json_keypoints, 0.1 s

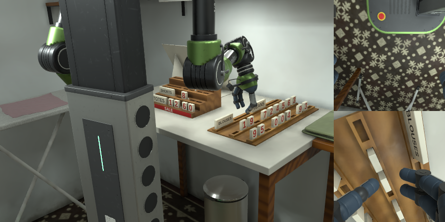R 401 -192 962, 22 18 -96, 42 87 26, 26, tips 0 -22 145, 12 21 146, -12 21 146. L 91 221 773, 3 -1 -100, -100 9 -3, 126, tips 0 75 145, 12 -74 147, -12 -74 147. Base. Camera -772 -704 1398, 75 57 -33, 59 -81 -7
{"right": {"points": [375.3, -214.0, 1076.8, 391.7, -211.8, 955.8, 410.7, -172.1, 967.7], "thumb": [0.0, -21.8, 145.5], "index": [11.5, 21.3, 146.3], "middle": [-11.5, 20.6, 146.2]}, "left": {"points": [88.4, 221.6, 892.9, 18.7, 227.8, 771.1, 164.2, 214.2, 774.8], "thumb": [0.0, 75.2, 145.4], "index": [11.5, -74.1, 146.5], "middle": [-11.5, -74.1, 146.5]}, "base": [0.0, 0.0, 0.000]}

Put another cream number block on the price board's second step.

{"right": {"points": [364.0, -265.7, 1072.3, 373.8, -273.4, 950.8, 386.2, -229.6, 957.7], "index": [11.5, 22.1, 146.2], "middle": [-11.5, 20.7, 146.1]}, "left": {"points": [88.7, 221.8, 892.9, 18.9, 228.0, 771.1, 164.3, 214.3, 774.7]}}
